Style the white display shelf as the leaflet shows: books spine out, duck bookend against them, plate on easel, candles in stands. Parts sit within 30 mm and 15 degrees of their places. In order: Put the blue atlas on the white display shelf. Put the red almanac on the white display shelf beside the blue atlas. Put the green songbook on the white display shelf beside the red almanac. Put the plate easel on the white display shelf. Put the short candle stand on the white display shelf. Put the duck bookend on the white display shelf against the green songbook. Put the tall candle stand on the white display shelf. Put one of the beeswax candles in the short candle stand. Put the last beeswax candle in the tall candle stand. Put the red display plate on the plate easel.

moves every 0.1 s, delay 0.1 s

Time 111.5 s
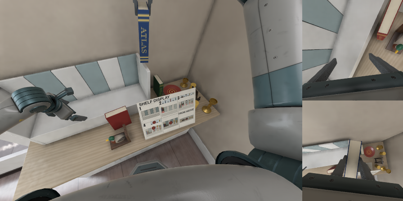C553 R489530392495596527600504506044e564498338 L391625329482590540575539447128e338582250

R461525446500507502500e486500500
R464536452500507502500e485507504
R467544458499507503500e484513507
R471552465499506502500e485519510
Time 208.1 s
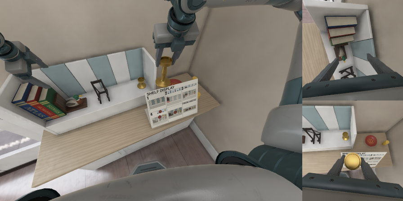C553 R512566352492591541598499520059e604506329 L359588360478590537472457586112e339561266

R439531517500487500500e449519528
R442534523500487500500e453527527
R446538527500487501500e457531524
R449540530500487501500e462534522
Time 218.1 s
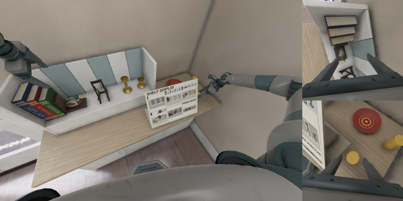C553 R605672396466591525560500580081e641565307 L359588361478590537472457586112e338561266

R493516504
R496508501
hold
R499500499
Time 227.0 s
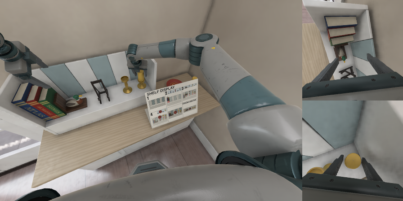C553 R481630415506590543599499487072e553549351 L360588360478590537472457586112e339561265

R500479489
R500468484
R501459478
R502453473
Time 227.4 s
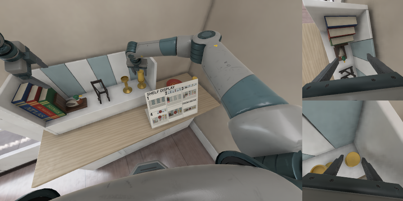C553 R480625412506590543599499487072e554546351 L360588360478590537472457586112e339561265

R509457462500501500500
R516464452500502500500e522473497
R526475444500503500500e529476496
R533483441500504500503
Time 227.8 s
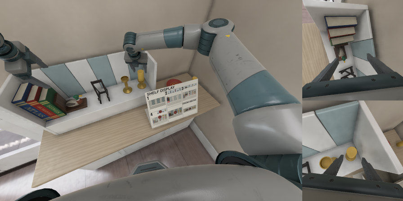C553 R482611402506590543599500487072e560536350 L360588360478590537472457586112e339561265

R543491446500504500500
R552495456500505499500
R561498470500505499500
R568500484500506499503e555499489
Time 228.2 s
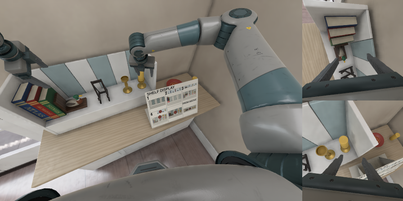C553 R493607385507589544599500483075e572531348 L360588360478590537472457586112e339560266

R572501497500506499500e561499485
R573501506500506499500
R572501512501506500500
R571501516501506500500
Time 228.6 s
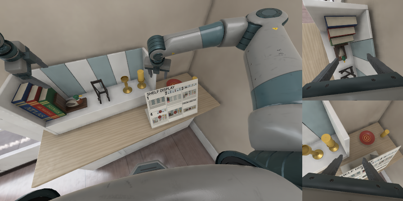C553 R515607381511589544597500477078e591530343 L359588360478590537472457586112e339561265

R571502519501506500500e554506476
R570502521501505499500
R570502522501505499500
R570502522502505499500
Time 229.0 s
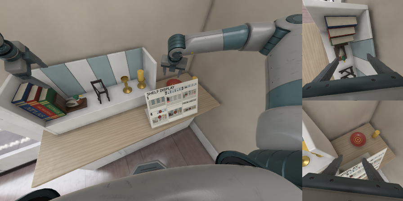C553 R537608387513589545596500471078e609532335 L359588360478590537472457586112e338561265

R570502522502505500500e542509472
R569502520502505500500e538507472
R564501517
R557501512
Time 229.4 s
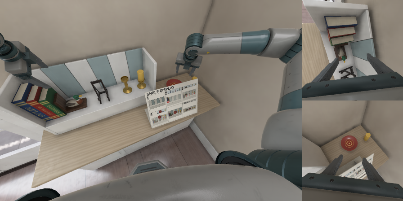C553 R560609394516588545594500466078e624535325 L359588360478590537472457586112e338561265

R544501506
R531501500
R518500498
hold
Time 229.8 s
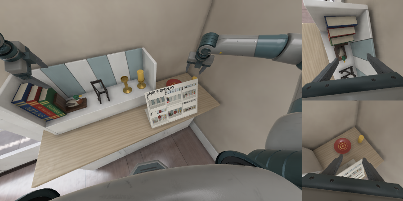C553 R575609397517588545593501464078e633537317 L359588360478590537472457586112e338561266

hold
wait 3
R500499498
hold
hold
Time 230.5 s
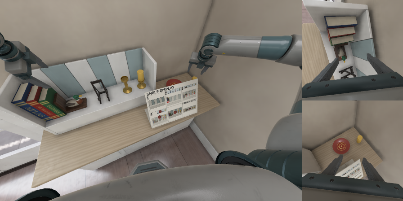C553 R578609396517587545593501464078e634538316 L359588361478590537472457586112e338561266

R499499499
hold
hold
hold
hold
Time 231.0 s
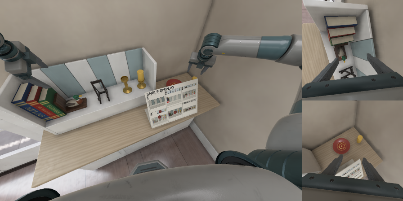C553 R577609396517587545593501464078e634538316 L359588360478590537472457586112e338561266

B501494508
B503482524
B506468543
R505501500500501500500 B508458555
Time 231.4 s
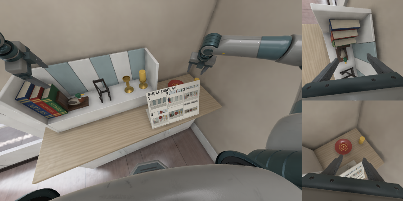C553 R578609397517587546593500464078e636538314 L360588361478590537472457586112e339561268

B509454560
R503501500 B508457557
R499499499 B507466546
B504480528
